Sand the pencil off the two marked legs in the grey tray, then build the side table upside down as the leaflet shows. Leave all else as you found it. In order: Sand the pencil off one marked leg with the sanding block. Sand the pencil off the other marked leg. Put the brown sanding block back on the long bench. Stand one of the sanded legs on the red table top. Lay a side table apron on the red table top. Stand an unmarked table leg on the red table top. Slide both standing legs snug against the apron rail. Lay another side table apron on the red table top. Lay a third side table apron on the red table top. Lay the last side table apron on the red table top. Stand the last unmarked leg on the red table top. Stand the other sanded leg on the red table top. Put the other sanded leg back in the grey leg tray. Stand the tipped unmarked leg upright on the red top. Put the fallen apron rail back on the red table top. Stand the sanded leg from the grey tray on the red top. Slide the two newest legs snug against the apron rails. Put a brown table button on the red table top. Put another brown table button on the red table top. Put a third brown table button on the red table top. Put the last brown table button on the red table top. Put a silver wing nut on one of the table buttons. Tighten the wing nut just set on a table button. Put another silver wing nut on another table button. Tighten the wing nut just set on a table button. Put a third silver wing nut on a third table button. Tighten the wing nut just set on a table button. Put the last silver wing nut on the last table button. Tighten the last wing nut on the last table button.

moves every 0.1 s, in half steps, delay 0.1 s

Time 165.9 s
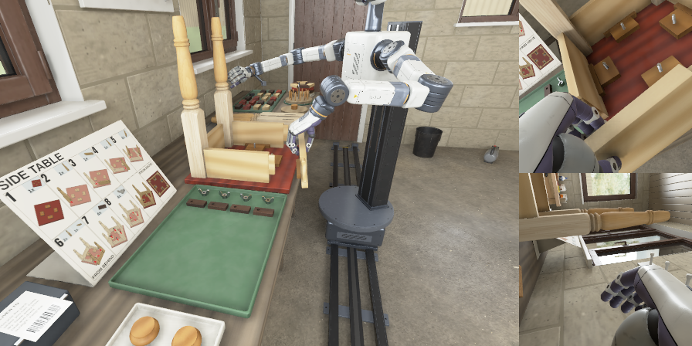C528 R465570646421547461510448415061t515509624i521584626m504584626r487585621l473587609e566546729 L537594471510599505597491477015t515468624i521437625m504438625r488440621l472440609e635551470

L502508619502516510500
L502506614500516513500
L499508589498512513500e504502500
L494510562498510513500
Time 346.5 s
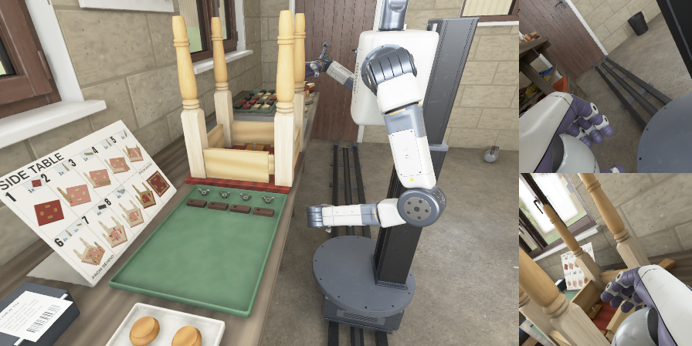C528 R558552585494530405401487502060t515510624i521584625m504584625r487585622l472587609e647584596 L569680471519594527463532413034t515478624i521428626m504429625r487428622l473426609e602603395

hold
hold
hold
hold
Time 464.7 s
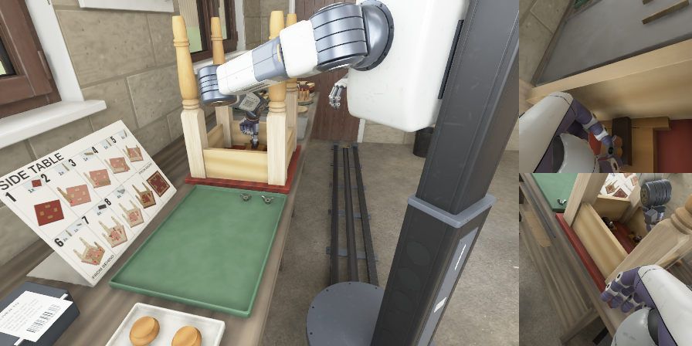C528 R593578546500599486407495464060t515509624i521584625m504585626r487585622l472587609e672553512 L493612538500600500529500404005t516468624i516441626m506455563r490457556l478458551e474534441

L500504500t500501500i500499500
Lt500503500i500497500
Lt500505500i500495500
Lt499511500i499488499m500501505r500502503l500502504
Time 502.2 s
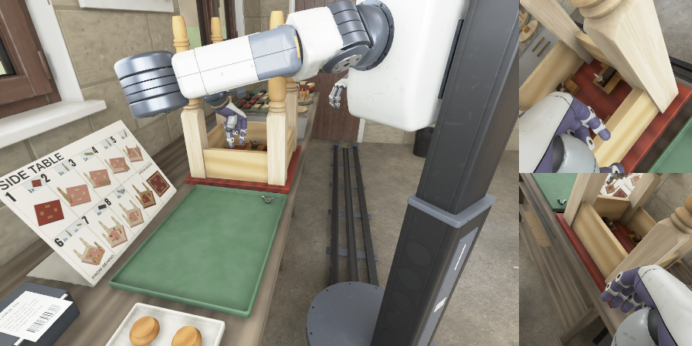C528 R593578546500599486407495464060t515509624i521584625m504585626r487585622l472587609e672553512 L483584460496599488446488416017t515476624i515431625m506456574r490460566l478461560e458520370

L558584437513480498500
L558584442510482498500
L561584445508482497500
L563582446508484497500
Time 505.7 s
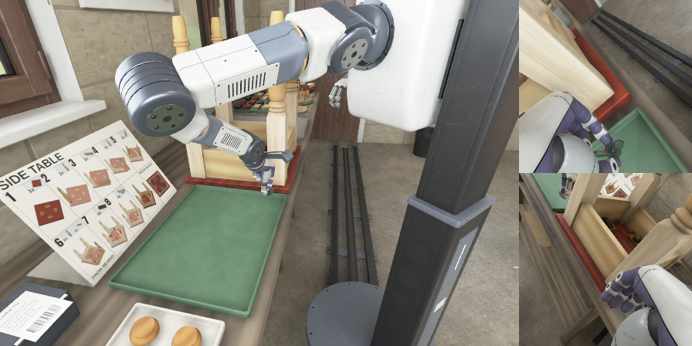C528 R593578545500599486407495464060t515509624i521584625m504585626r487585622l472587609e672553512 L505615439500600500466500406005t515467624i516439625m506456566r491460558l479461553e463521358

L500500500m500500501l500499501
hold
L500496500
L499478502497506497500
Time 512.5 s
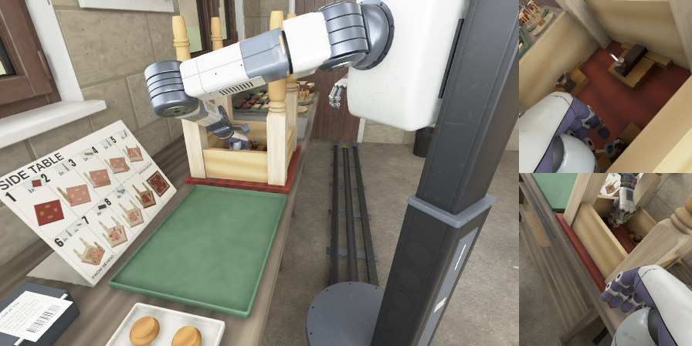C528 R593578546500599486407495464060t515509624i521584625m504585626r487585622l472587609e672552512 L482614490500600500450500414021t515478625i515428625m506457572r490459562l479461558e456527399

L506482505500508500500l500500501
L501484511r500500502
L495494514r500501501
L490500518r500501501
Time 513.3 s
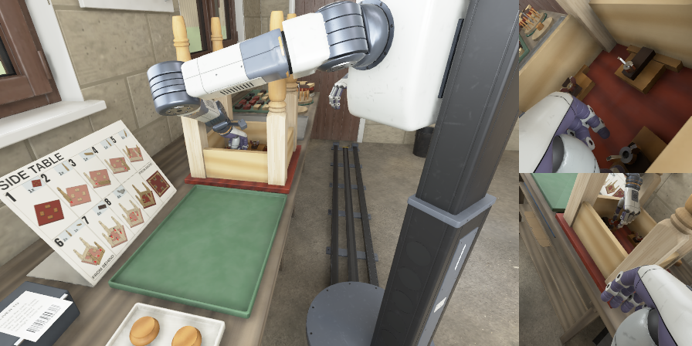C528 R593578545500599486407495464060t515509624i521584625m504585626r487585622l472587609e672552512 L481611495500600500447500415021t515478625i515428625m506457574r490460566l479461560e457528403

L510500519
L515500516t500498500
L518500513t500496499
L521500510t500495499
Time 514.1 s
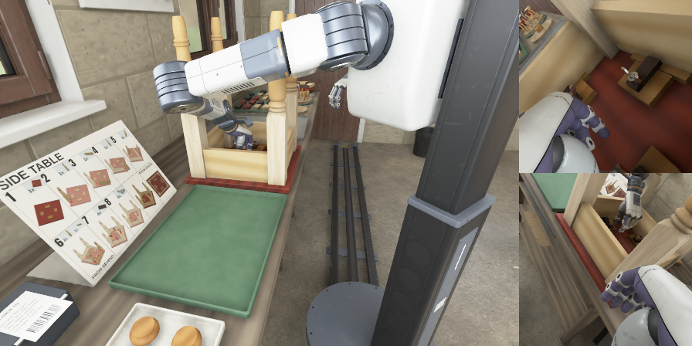C528 R593578545500599486407495464060t515509624i521584625m504585626r487585622l472587609e672552512 L486611499499600500447499415023t513480624i515428625m506457574r490460566l479461560e458528408

L520500483t504495500
L514502478
L511502475t505499500
L504502474t505502501
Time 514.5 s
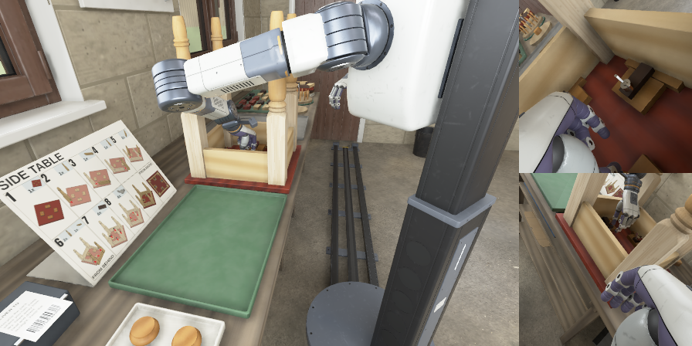C528 R593578546500599486407495464060t515509624i521584625m504585626r487585622l472587609e672553512 L489611497499600500446500416015t513473624i515428625m506457574r490460566l479461560e457527407

L500502476t505504501
L491502476t503505501
L489502480t502506501
L483502483t501507501
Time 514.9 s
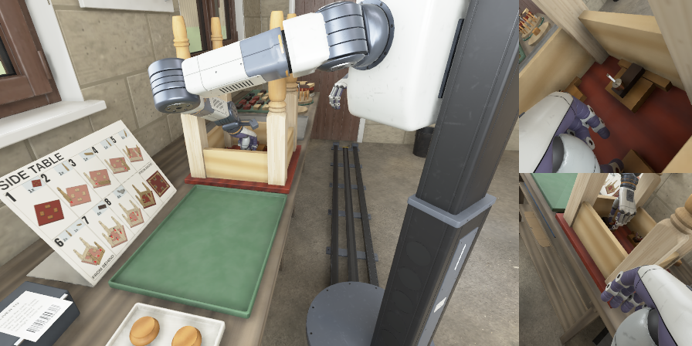C528 R593578546500599486407495464060t515509624i521584625m504585626r487585622l472587609e672553512 L490611493499600500447500416015t517472624i515428625m506457574r490460566l479461560e456527403

L481502486t500508501
L478502492t499508501
L476500497t497507500
L476500503t496504500
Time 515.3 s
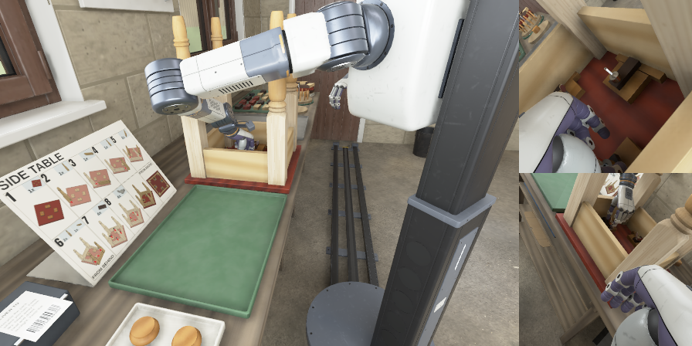C528 R593578545500599486407495464060t515509624i521584625m504585626r487585622l472587609e672553512 L486611490499600500447499415021t519478625i515428625m506457574r490460566l479461560e456526400

L478500507t495502500
L481500513
L486500517t496498500
L490500521t498497500
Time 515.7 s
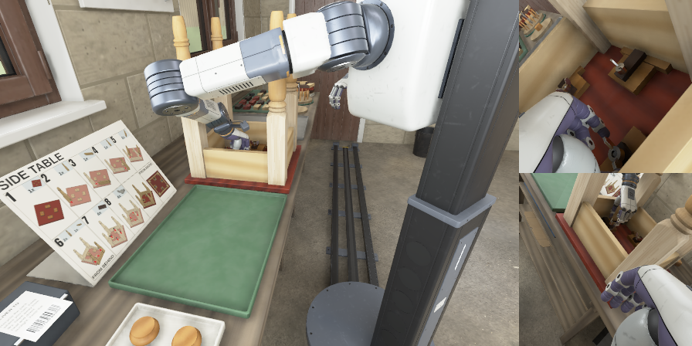C528 R593578545500599486407495464060t515509624i521584625m504585626r487585622l472587609e672553512 L482611491500600500447500415025t515483625i515428625m506457574r490460566l479461560e456527400

L494500522t500496500
L499500523
L503500521t501498500e502496523
L507500519
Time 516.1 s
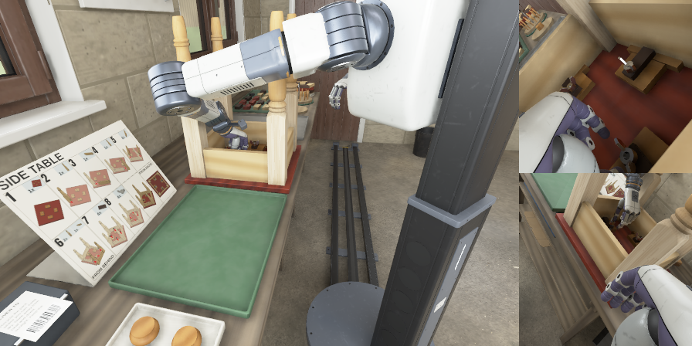C528 R593578546500599486407495464060t515509624i521584625m504585626r487585622l472587609e672553512 L481611495500600500447500415022t514479625i515428625m506457574r490460566l479461560e457528403

L511500518
L515500516
L518500513
L520500507
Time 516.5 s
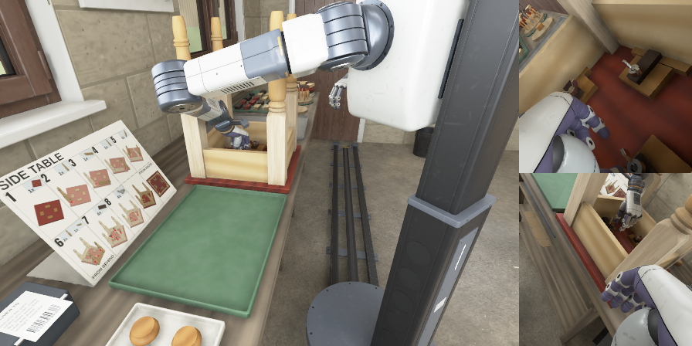C528 R593578546500599486407495464060t515509624i521584625m504585626r487585622l472587609e672553512 L483612499500600500447499415021t514478625i515428625m506457574r490460566l479461560e457528407

L521500500
L522500496
L521502492
L519502487
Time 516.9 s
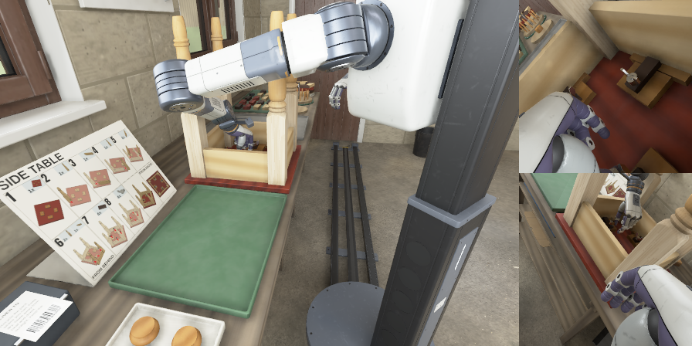C528 R593578546500599486407495464060t515509624i521584625m504585626r487585622l472587609e672553512 L486611499499600500447500415021t513479625i515428625m506457574r490460566l479461560e457528408

L517500483t504498499
L514500481t505498499
L513502476t506498500
L507502474t508499500
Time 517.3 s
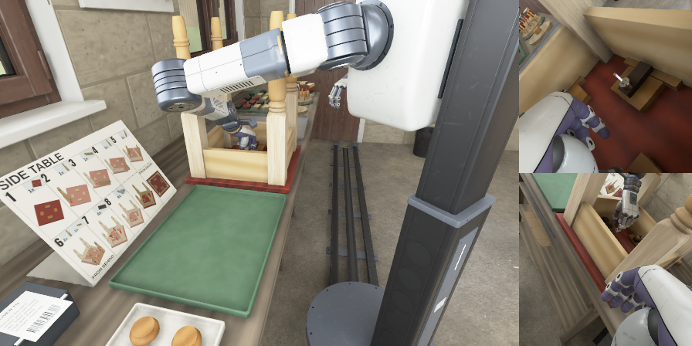C528 R593578546500599486407495464060t515509624i521584625m504585626r487585622l472587609e672553512 L489611497499600500446500416020t510478624i515428625m506457574r490460566l479461560e457527407

L502502473t509500501
L495502472t510502501
L488504477t507504501
L482504481t503505501
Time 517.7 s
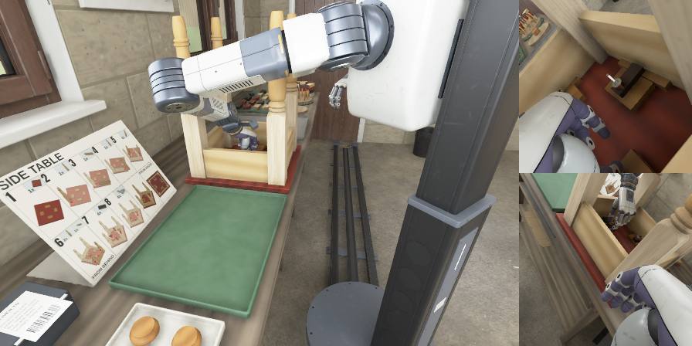C528 R593578546500599486407495464060t515509624i521584625m504585626r487585622l472587609e672553512 L490611493499600500446500416016t517473624i515428625m506457574r490460566l479461560e456526403

L479504487t501506501
L477502493t498506501
L477500499t496505500
L476498506t494503500
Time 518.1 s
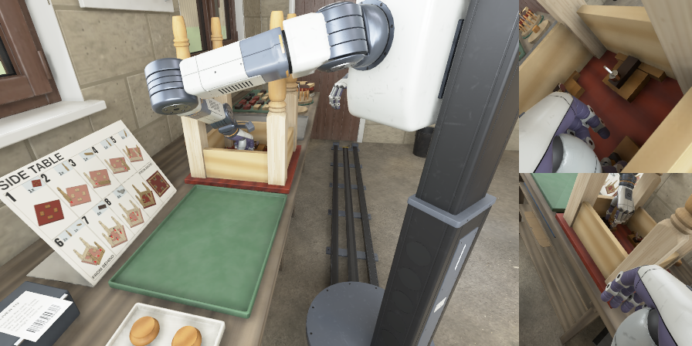C528 R593578545500599486407495464060t515509624i521584625m504585626r487585622l472587609e672553512 L486612490500600500447499415020t522478625i515428625m506457574r490460566l479461560e456526400

L478500510t493502500
L481500515t493500500
L486500517t493499500
L489500519t494498500e501498520
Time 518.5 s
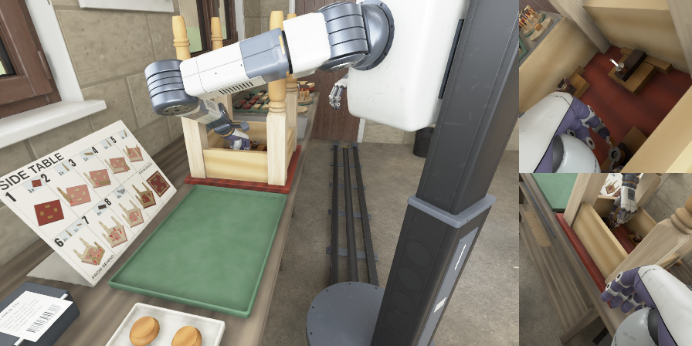C528 R593578545500599486407495464060t515509624i521584625m504585626r487585622l472587609e672553512 L482612491500600500447500415024t518481625i515428625m506457574r490460566l479461560e456527401

L494500522t495497499
L500500524t497496499
L504500522t498495499
L510500522t499494499
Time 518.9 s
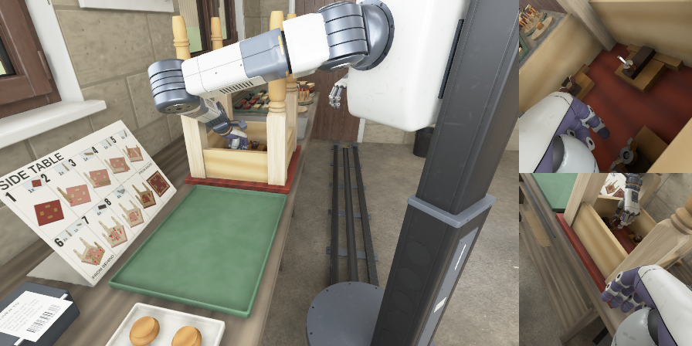C528 R593578545500599486407495464060t515509624i521584625m504585626r487585622l472587609e672553512 L481612495500600500447499415024t513481625i515428625m506457574r490460566l479461560e457527404

L513500519t500494499
L517500514
L519500511t502494500
L523500507
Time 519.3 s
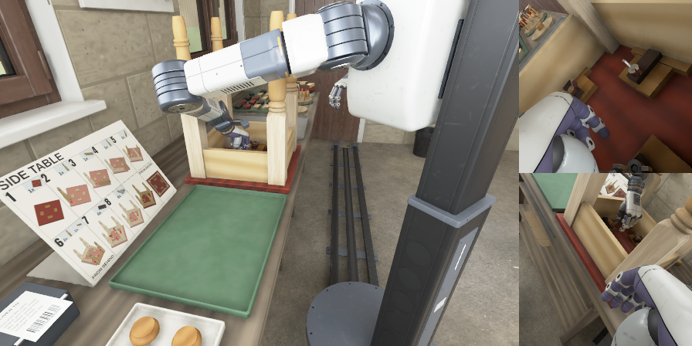C528 R593578545500599486407495464060t515509624i521584625m504585626r487585622l472587609e672553512 L483612499500600500447499415022t512479624i515428625m506457574r490460566l479461560e457528407

L523500501t503494500
L524500494
L522500490t504496499
L519500485
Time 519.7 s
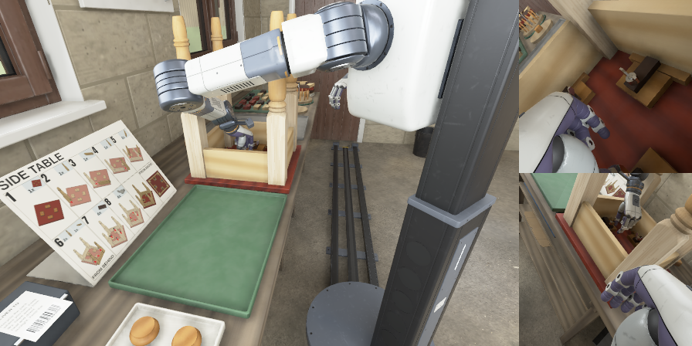C528 R593578546500599486407495464060t515509624i521584625m504585626r487585622l472587609e672553512 L487612499499600500447500416019t512476624i515428625m506457574r490460566l479461560e458528409

L516500482
L508502478t505501500
L506502478
L502502483t505504501
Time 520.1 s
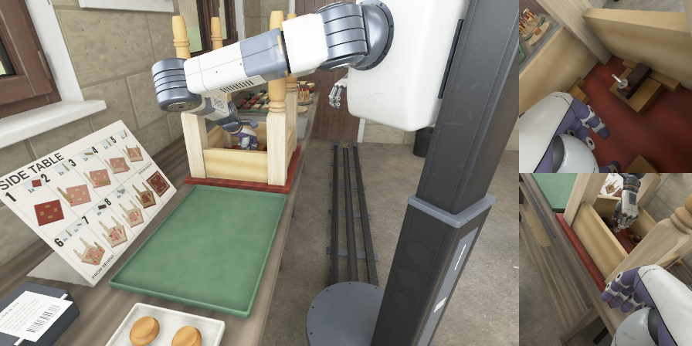C528 R593578546500599486407495464060t515509624i521584625m504585626r487585622l472587609e672553512 L490612497499600500446500416015t514472623i515428625m506457574r490460566l479461560e457527407

Lt504505502
L498502496t502506502
Lt501506501
Lt501506501
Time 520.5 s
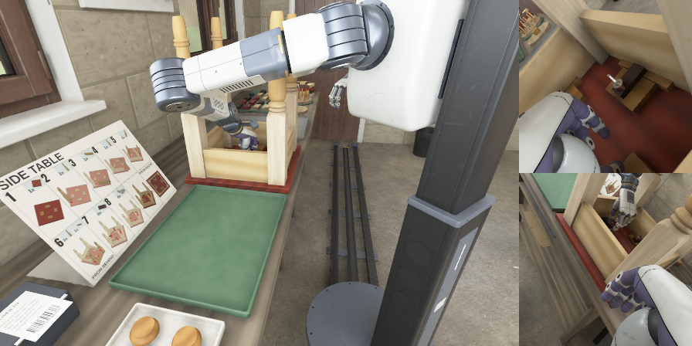C528 R593578546500599486407495464060t515509624i521584625m504585626r487585622l472587609e672553512 L490612495499600500446500416017t517474624i515428625m506457574r490460566l479461560e457527405

Lt500506500
Lt500506500
L498502499t499506500
hold
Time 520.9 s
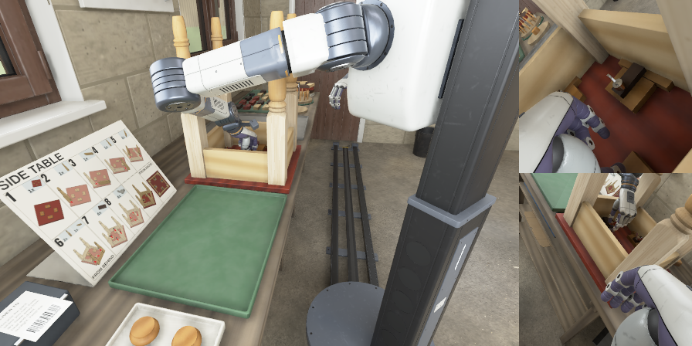C528 R593578546500599486407495464060t515509624i521584625m504585626r487585622l472587609e672553512 L490612495499600500447499415020t517477624i515428625m506457574r490460566l479461560e457527405

hold
Lt499504501
Lt498504501
hold
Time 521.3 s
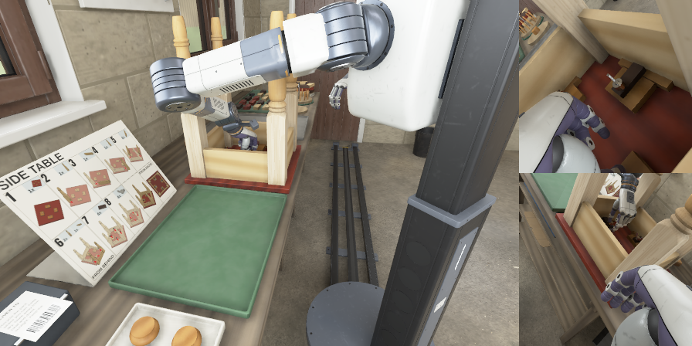C528 R593578546500599486407495464060t515509624i521584625m504585626r487585622l472587609e672553512 L490612495499600500447499415021t517479624i515428625m506457574r490460566l479461560e457527405

Lt498503500
Lt498502500
L498502499
L497502495
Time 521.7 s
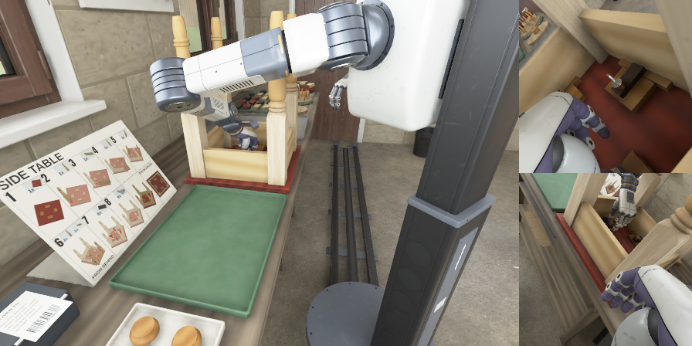C528 R593578545500599486407495464060t515509624i521584625m504585626r487585622l472587609e672553512 L490612495499600499447499415022t516479625i515428625m506457574r490460566l479461560e457527405

L495502490t498501500
L493502486t498501500
L493502486t498502500
L492502488
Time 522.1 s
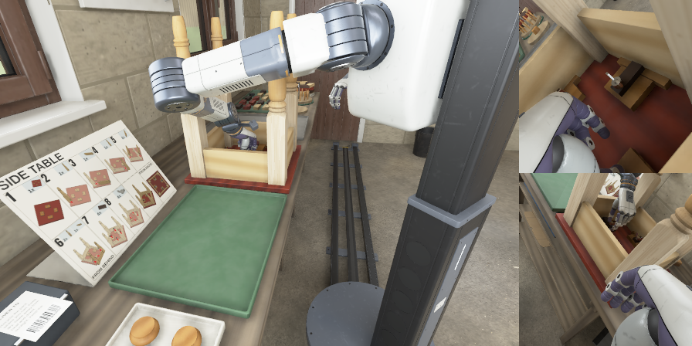C528 R593578546500599486407495464060t515509624i521584625m504585626r487585622l472587609e672553512 L489612493499600500447499415019t515477624i515428625m506457574r490460566l479461560e456526404

L491500489
L489500491t499504500
L488500492
L487500494t499504500
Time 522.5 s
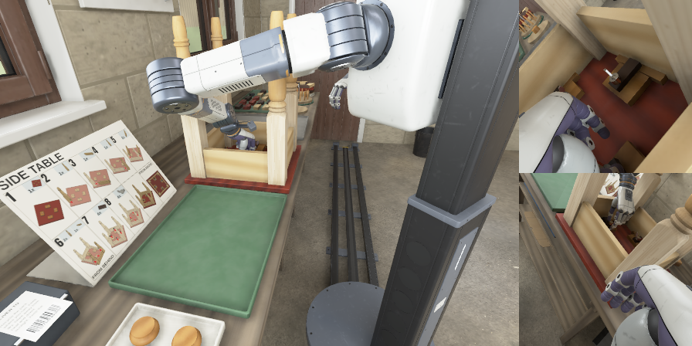C528 R593578546500599486407495464060t515509624i521584625m504585626r487585622l472587609e672553512 L488612491499600500447499415019t514477624i515428625m506457574r490460566l479461560e456526402

L487500497t499504500
L486500498
L486500501
L486500504
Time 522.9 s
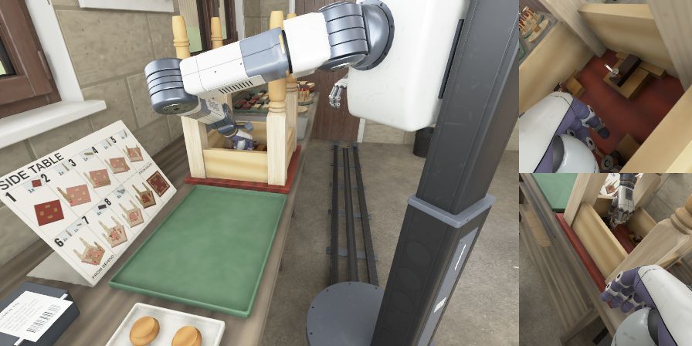C528 R593578545500599486407495464060t515509624i521584625m504585626r487585622l472587609e672553512 L486612490500600500447499415022t515480624i515428625m506457574r490460566l479461560e456526400

L486500507t498501500
L488500508t498500500e501498508
L488500508e501498508
L489500509t498499500e501498508
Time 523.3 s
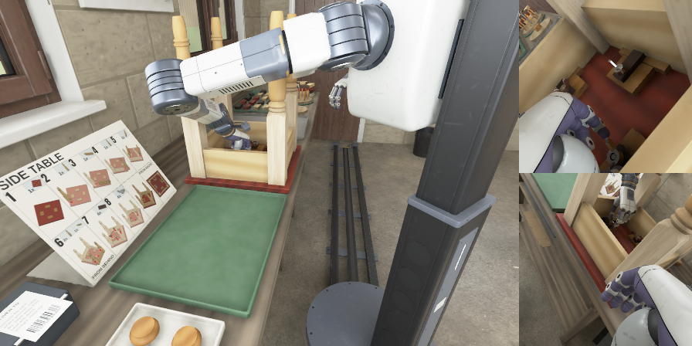C528 R593578545500599486407495464060t515509624i521584625m504585626r487585622l472587609e672553512 L483612491500600500447499415022t516480624i515428625m506457574r490460566l479461560e456527401

L491500511
L494500513
L494500513t498498500
L497500513t497498500
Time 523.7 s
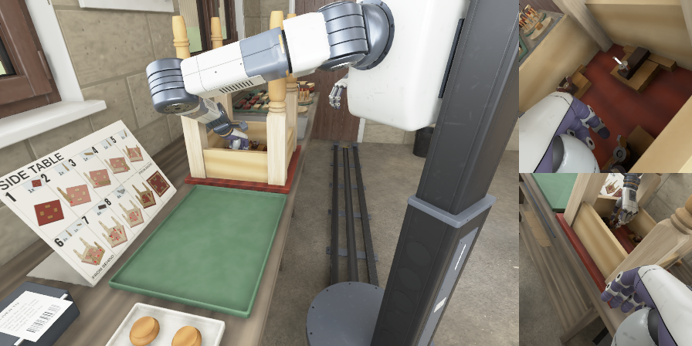C528 R593578545500599486407495464060t515509624i521584625m504585626r487585622l472587609e672552512 L481612493500600500447500415022t516480624i515428625m506457574r490460566l479461560e456527402

L499500513
L501502514t497497500
L501502514
L504500514t498496499
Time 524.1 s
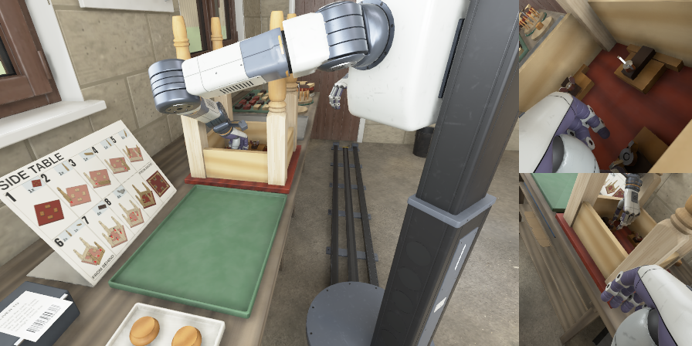C528 R593578545500599486407495464060t515509624i521584625m504585626r487585622l472587609e672552512 L481612495499600500447499415023t515480625i515428625m506457574r490460566l479461560e457527404

L507500514
L508500512t499496499
L509500511t500495499
L511500509
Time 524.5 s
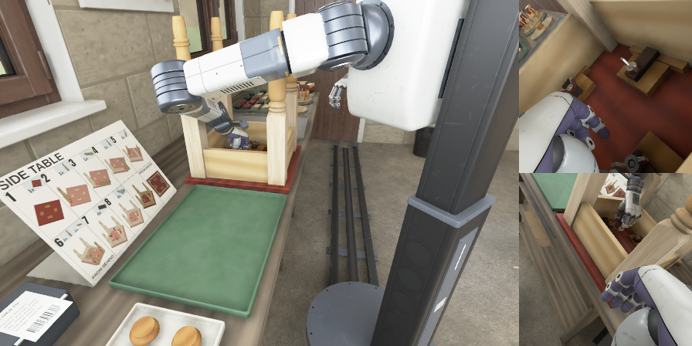C528 R593578545500599486407495464060t515509624i521584625m504585626r487585622l472587609e672552512 L482612497500600500447499415022t513480625i515428625m506457574r490460566l479461560e457528406

L512500508t501495499
L513500506t501495499
L514500505t502495499
L514500502
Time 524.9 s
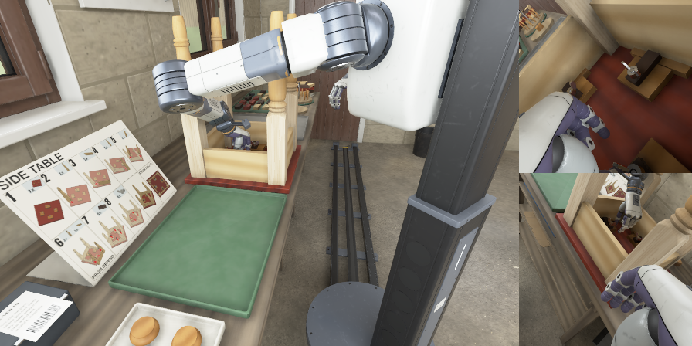C528 R593578545500599486407495464060t515509624i521584625m504585626r487585622l472587609e672552512 L484612499499600500447500415021t513478624i515428625m506457574r490460566l479461560e458528408

L514500499t503496500
L515500498t503496500
L514502496
L514502493t504497500
